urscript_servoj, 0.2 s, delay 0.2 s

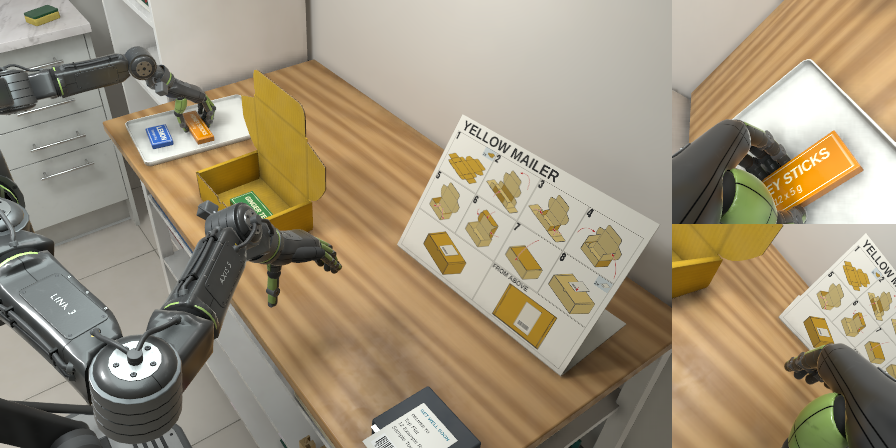R joints 73 78 -81 125 52 -57 45, 451 -298 982, 8 -6 -100, 98 20 6, 96, tips 15 -13 123, 21 106 124, 4 106 126, -13 107 122, -28 103 103. L joints 40 55 -37 73 63 -53 -1, 574 438 879, 0 0 -100, -99 10 0, 41, tips 15 -21 124, 21 -76 125, 4 -78 124, -13 -76 121, -27 -74 109. Torso joints 459. Base. Camera 80 -977 1761, 42 64 -65, 83 -55 0
servoj([1.2789, 1.3574, -1.4188, 2.1863, 0.9058, -0.9871, 0.7838]) # right
rq_move(0) # right
set_thumb([0.015, -0.013, 0.123]) # right
set_index([0.021, 0.106, 0.124]) # right
set_middle([0.004, 0.106, 0.126]) # right
set_ring([-0.013, 0.107, 0.122]) # right
set_little([-0.028, 0.103, 0.103]) # right
servoj([0.7000, 0.9596, -0.6394, 1.2727, 1.1052, -0.9282, -0.0222]) # left
rq_move(147) # left
set_thumb([0.015, -0.021, 0.124]) # left
set_index([0.021, -0.076, 0.125]) # left
set_middle([0.004, -0.078, 0.124]) # left
set_ring([-0.013, -0.076, 0.121]) # left
set_little([-0.027, -0.074, 0.109]) # left
set_torso([0.459])
set_base([0.000, 0.000, 0.0000])

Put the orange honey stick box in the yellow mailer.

servoj([1.2789, 1.3594, -1.4186, 2.1888, 0.9054, -0.9870, 0.7846]) # right
set_little([-0.028, 0.104, 0.103]) # right
servoj([0.7485, 1.0448, -0.6094, 1.4761, 1.0873, -1.0898, 0.1354]) # left
rq_move(187) # left
set_thumb([0.016, -0.042, 0.119]) # left
set_index([0.020, -0.059, 0.122]) # left
set_middle([0.004, -0.077, 0.124]) # left
set_ring([-0.013, -0.073, 0.121]) # left
set_base([0.000, 0.000, 0.0001])
